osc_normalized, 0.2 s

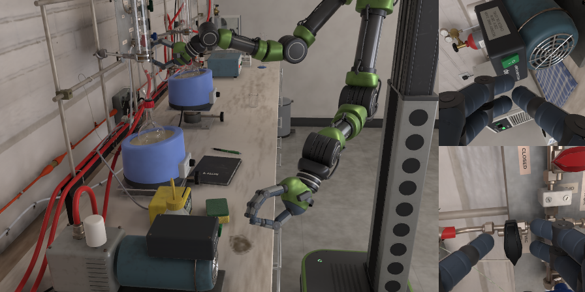R 853 9 393, 100 0 0, 0 0 100, 33, tips 0 -25 146, 12 25 147, -12 24 147. L 412 791 173, 79 59 -17, -35 21 -91, 0, tips 0 9 145, 12 -6 147, -12 -6 147. Camera 360 1616 690, 14 -91 -38, -99 -14 -3

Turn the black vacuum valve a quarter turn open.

[0.004, 0.004, 0.000, 0.055, 0.001, -0.002, 0.63, 0.000, 0.019, 0.000, 0.000, -0.018, 0.000, 0.000, -0.022, -0.006, 0.000, 0.000, 0.000, 0.000, 0.000, 0.000, 1.00, 0.000, -0.004, -0.006, 0.000, 0.005, -0.006, 0.000, 0.005, -0.006]
